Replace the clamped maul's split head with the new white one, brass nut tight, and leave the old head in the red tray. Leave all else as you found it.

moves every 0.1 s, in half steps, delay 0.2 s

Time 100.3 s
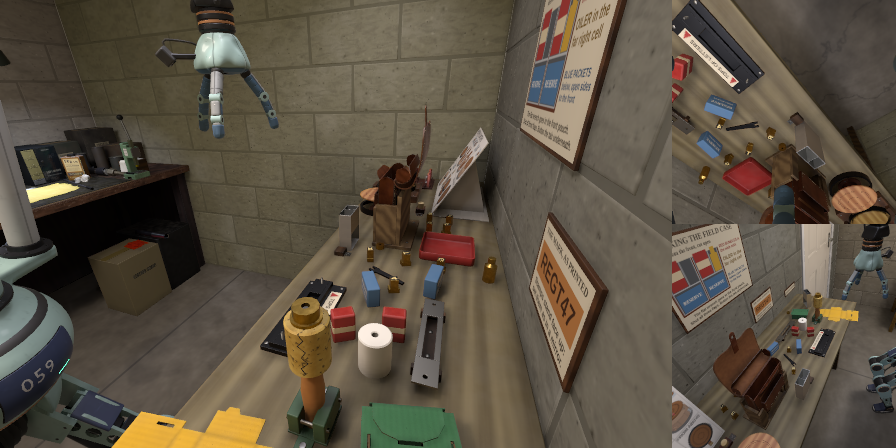C524 R450514402500600500499500600142t500418647i571541647m429541647e374448362

hold
B501501499
B505505496
B510509492
B516514488
B521519484
B525522481
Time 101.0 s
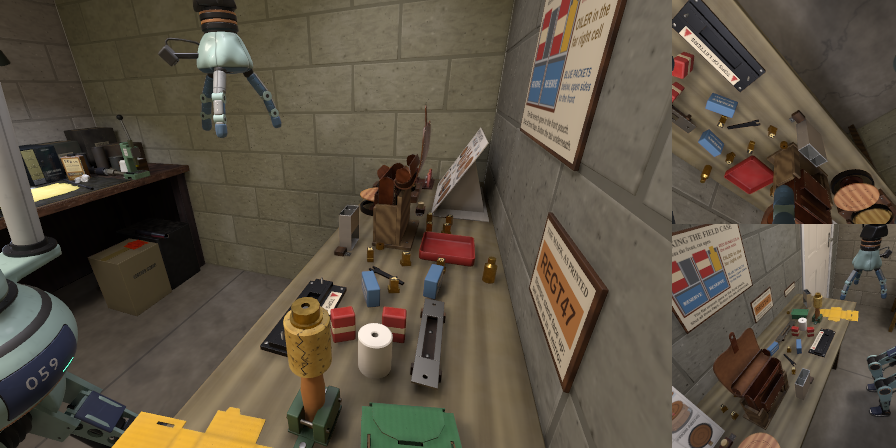C524 R453513403500600500501500600142t500418647i571541647m429541647e376448363

B529526478
B533529475
B536531473
B538533471
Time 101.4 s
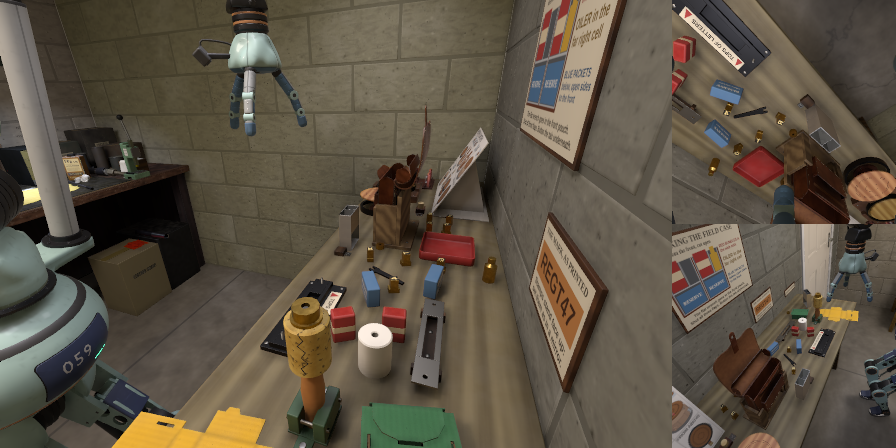C524 R466513406500600500506500600142t500418647i571541647m429541647e387448371

B539535470
B540535469
B540535469
B541535469
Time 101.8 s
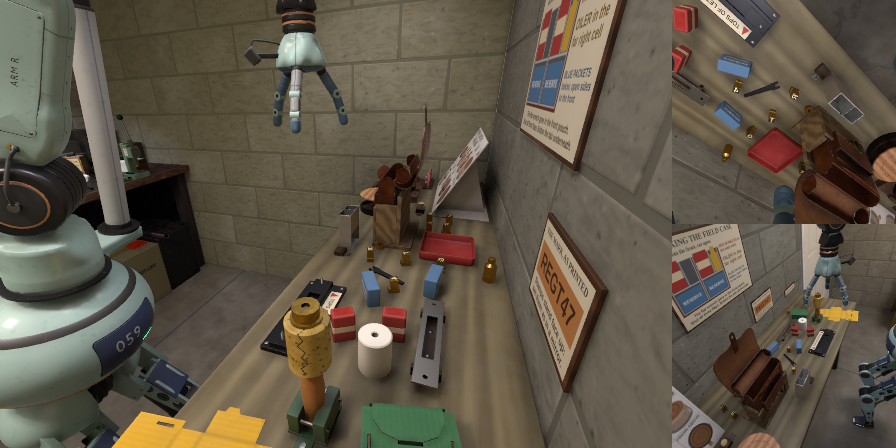C524 R487514410500600500515500599142t500418647i571541647m429541647e406448382

B540534470
B538533471
B535531473
B532529475
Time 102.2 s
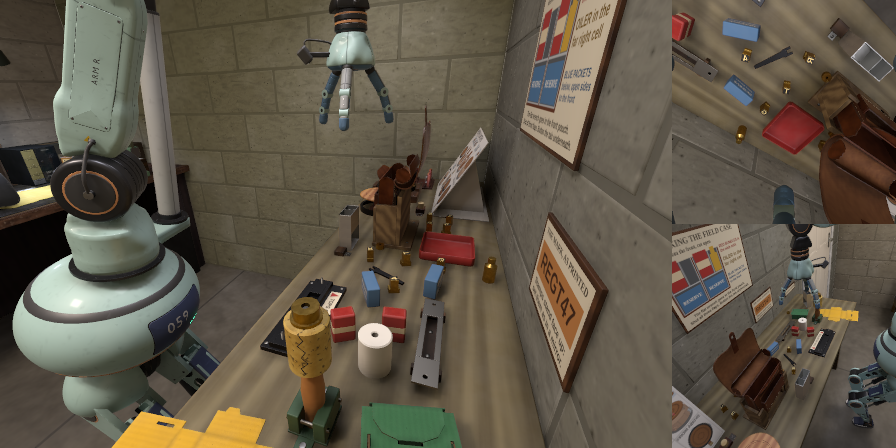C524 R511514413500600500524500597142t500418647i571541647m429541647e427448392

B529526478
B525522481
B520518484
B515513488
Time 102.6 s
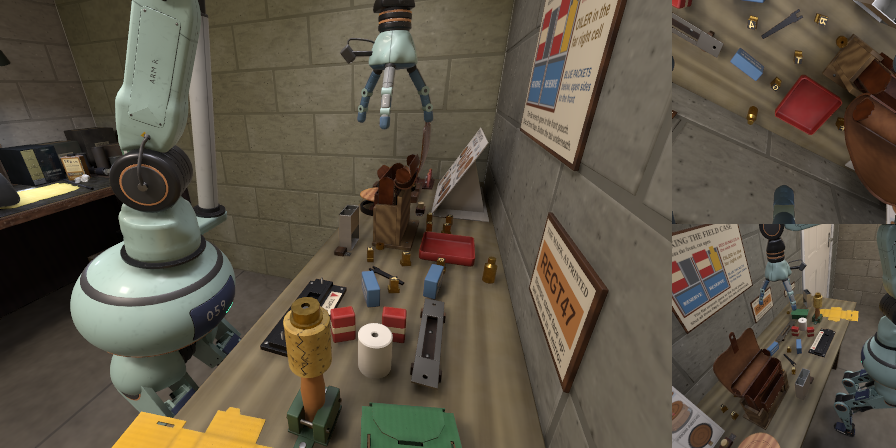C524 R530514413500600500532500595142t500418647i571541647m429541647e444448399

B510509492
B505505496
hold
hold
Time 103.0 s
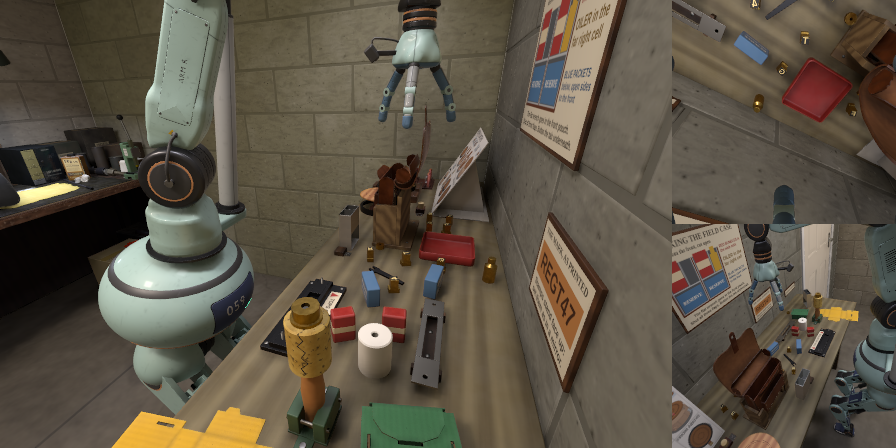C524 R539514412500600500536500593142t500418647i571541647m429541647e453448402

hold
hold
hold
R497502493500506500500t500512500i490494500m510494500
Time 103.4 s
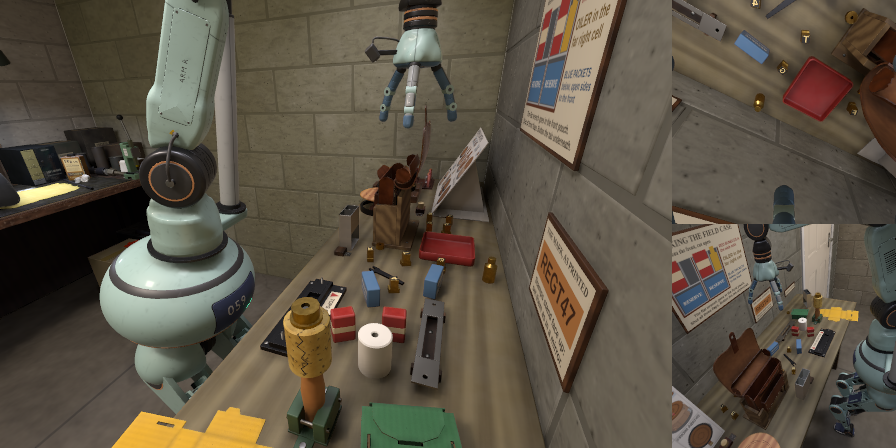C524 R539514412500600500536500593142t500418647i571541647m429541647e453448402

R492504486500512500500
R485508476500522500500t500511500i491495500m509495500
R481512467500534500500t500507499i491495499m509495499
R477514458500548500500t500506500i491495500m509495500
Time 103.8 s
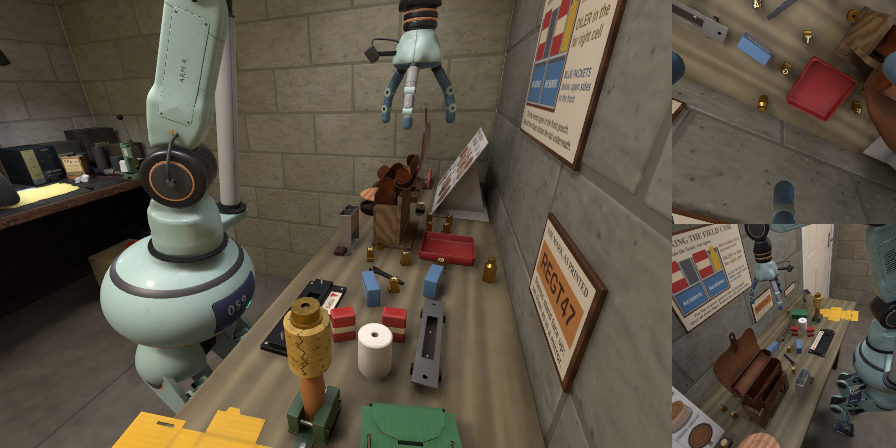C524 R539514411500600500540500592130t500427647i563536647m437536647e453448401

R471518450500556500500t500505500i491495500m509495500
R466520443500562500500t500506500i490494500m510494500
R468520442500564500500t500507500i490494500m510494500
R467520440500564500500t500508500i490494500m510494500
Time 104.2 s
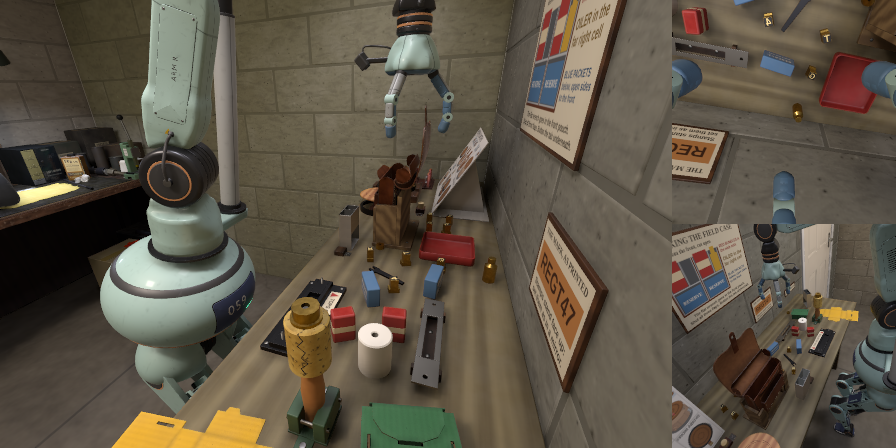C524 R534518401500600500569500573109t500435647i553531647m447531647e447446399

R467520440500564500500t500508500i490494500m510494500
R467520440498564501500t500508500i490494500m510494500
R467520440499562503500t500508500i490494500m510494500
R467520440500564500500t500508500i495498500m505498500
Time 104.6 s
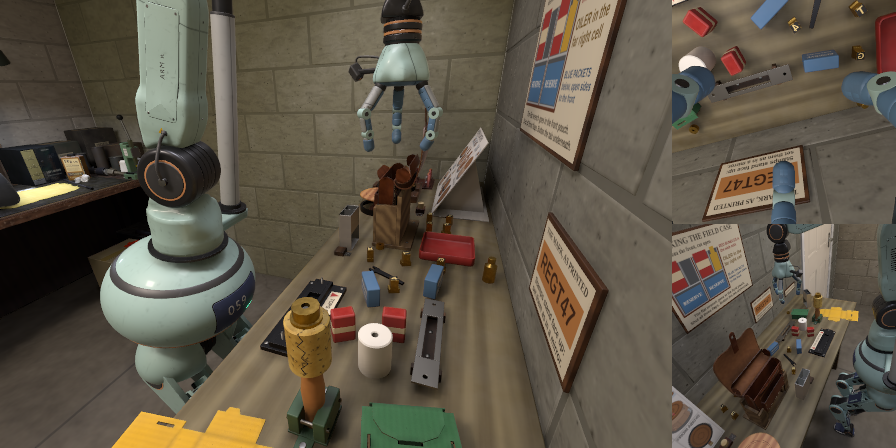C524 R526522388501600501595499531086t500444647i542524647m458524647e441445398

R467520440500564500500t500511500i495497500m505497500
R465520441498564501500t500512500
R464522439498564501500t500503500i494497499m506497499
R467522440498564501500t500513497i481489494m519489494
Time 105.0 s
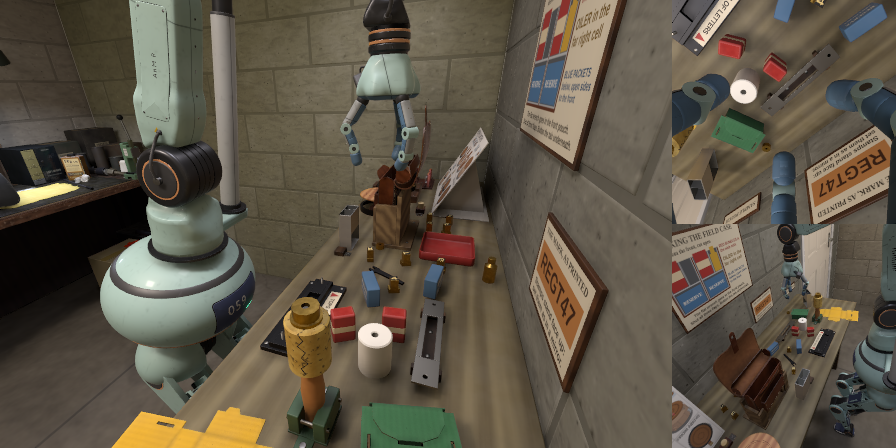C524 R519527375500600501599500483067t500454647i534520647m466520647e438444398

R467520440500564500500t500505499i494497499m506497499
R467520440500564500500t500515496i487493495m513493495
R464522439498564501500t500498502i510506503m490506503
R467522440498564501500t500496501
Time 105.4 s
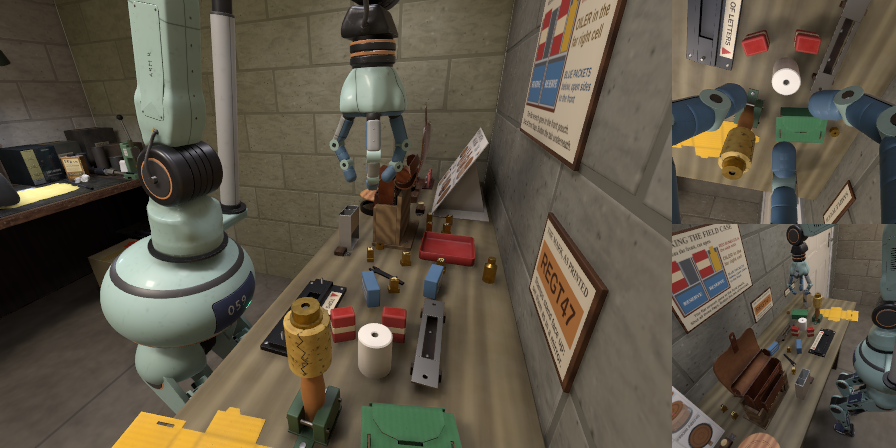C524 R511531362501600501579500438039t500467645i521512644m479512644e436444398

R467520440500564500500t500493502
R467520440500562500500
R467522440498564501500i502501500m498501500
R467522440499564503500
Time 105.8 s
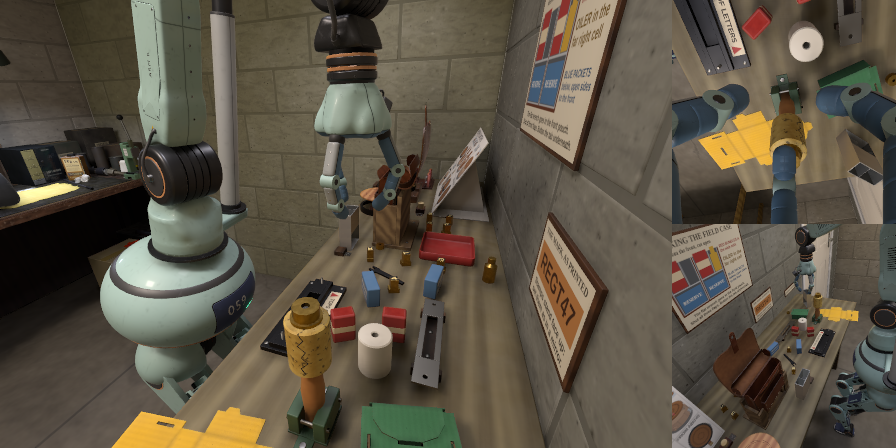C524 R504536348501600501539500408052t500465646i529517647m471517647e438444397

R468524442498564501500
R468530444498564501500
R469532450500564500500
R476534456500562500500
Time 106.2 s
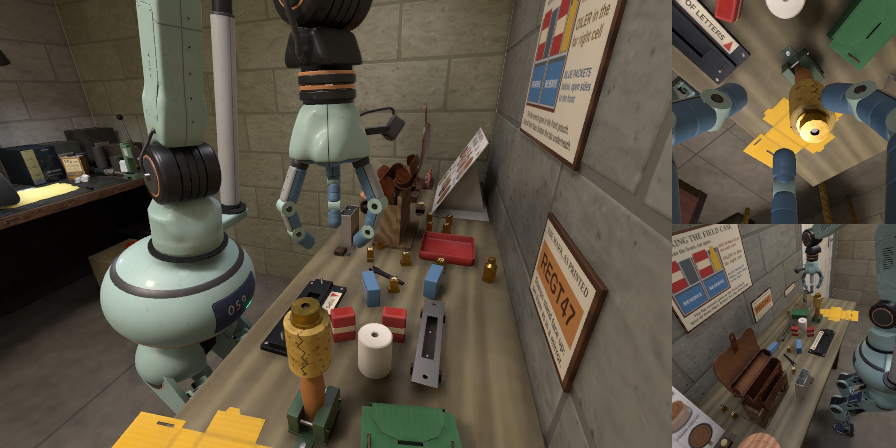C524 R497541335500600500491500400055t500464646i531518647m469518647e441445393

R480534465498558501500
R484530474498548501500
R487524480498540501500
R492518486500528500500
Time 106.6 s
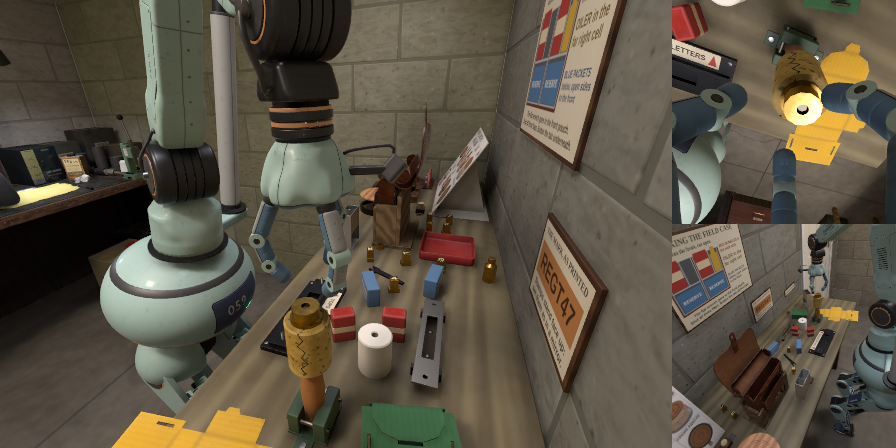C524 R491549325500600501446501416056t500464646i531518647m469518647e444447387

R496512491500516500500
R498506496498508501500
hold
R500500500500500500500
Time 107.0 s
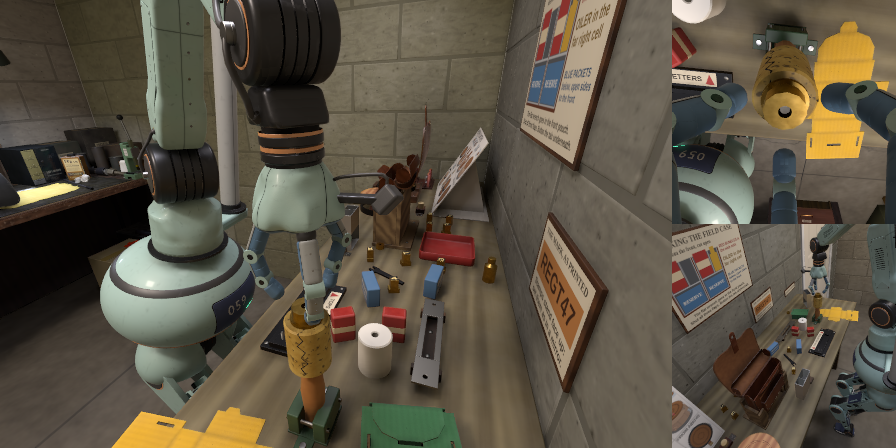C524 R489553322500600500429501430056t500464646i531518647m469518647e445448384

R500500500
R500502500500504500500
R500502500500524500500
R498504501500546500500
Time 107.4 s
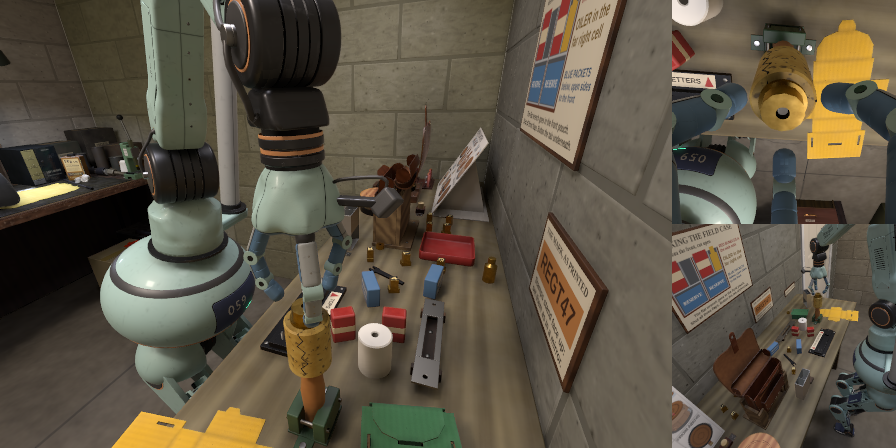C524 R489553322500600500428500431056t500464646i531518647m469518647e446448384

R498508501500570500500
R501510502500584500500
R501508502500588500500
R500508500500592500500
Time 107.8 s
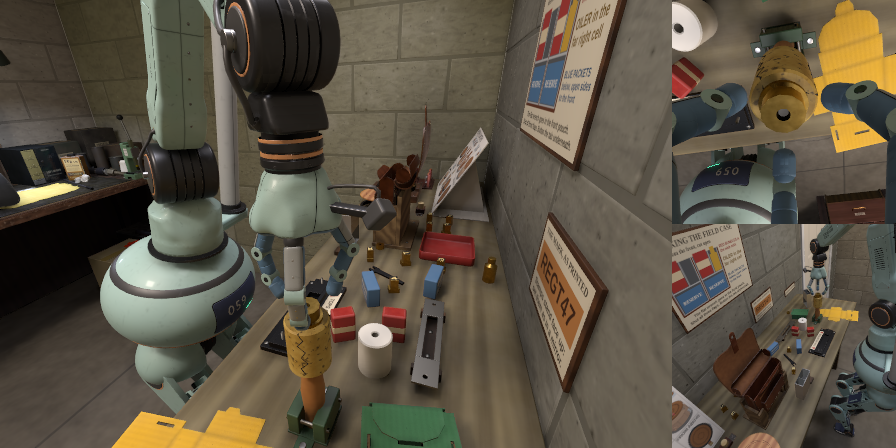C524 R489554322500600500409500459056t500464646i531518647m469518647e446448384

R500506500500592500500
R500506500500588500500
R500506500500576500500
R500504500500560500500
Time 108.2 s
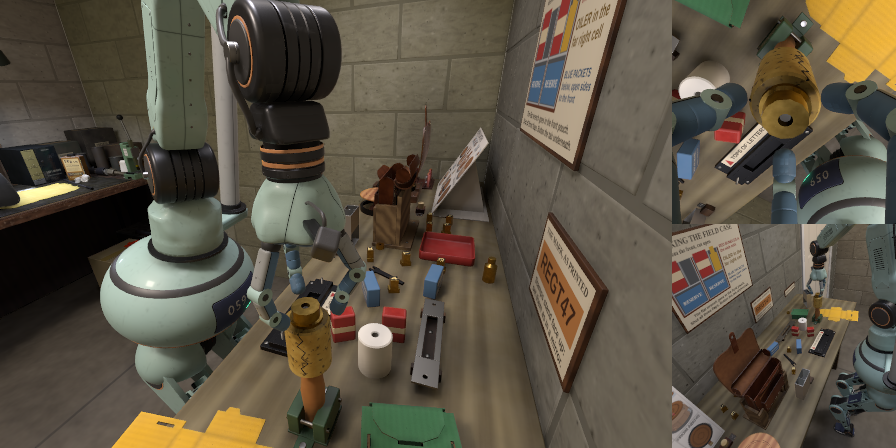C524 R489556322500600500403500526056t500464646i531518647m469518647e446449383

R500502500500534500500
hold
hold
R498502501500498500500t500505500i496497500m504497500
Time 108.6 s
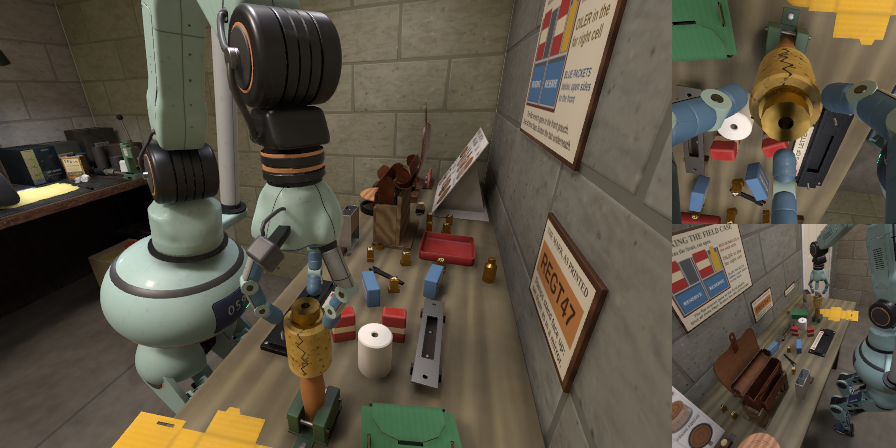C524 R489557322500600500424500565056t500464646i531518647m469518647e447449383

R498504501500496500500
R498504501500496500500i496497500m504497500
Rt500504500i495497500m505497500
R500500500500498500500t500504500i495498500m505498500
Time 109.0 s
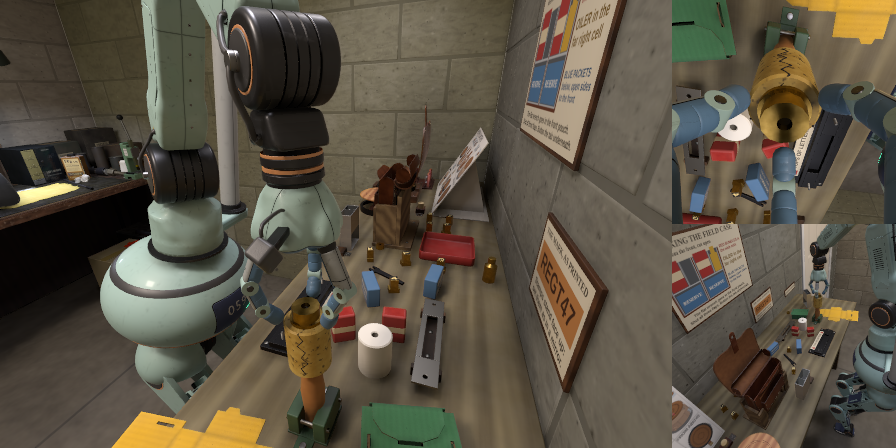C524 R489557322500600500424500564050t500468646i529516647m471516647e447449382

R500500500500496500500t500504500i495498500m505498500
R500500500500494500500t500504500i495497500m505497500
R500500500500492500500t500504500i496497500m504497500
R500500500500488500500t500504500i496497500m504497500
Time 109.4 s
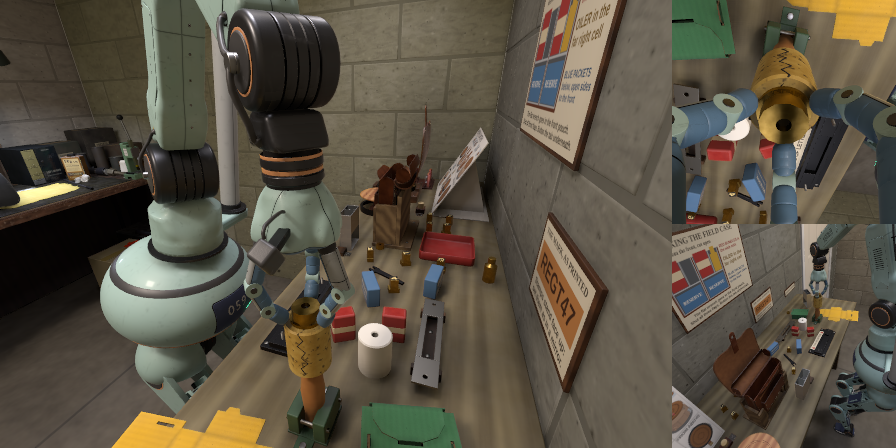C524 R489558322500600500422500563039t500472646i523514647m477514647e447449382

R500500500500484500500t500504500i495497500m505497500
R500500500500476500500t500504500i499500500m502499500
R500500500500470500500t500506498i491495496m509496496
R500500500500462500500t500518491i477485485m524487485
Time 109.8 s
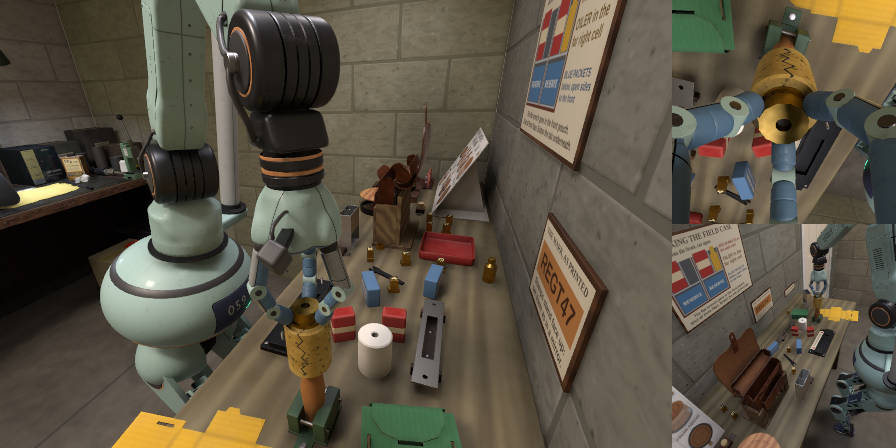C524 R489558322500600500417500555030t500476647i520512647m480511647e447449382

R500500500500460500500t500528483i465478472m536481472
R500500500500474500500t500530481i463477469m537479469
Rt500529482i464478470m537480470
hold
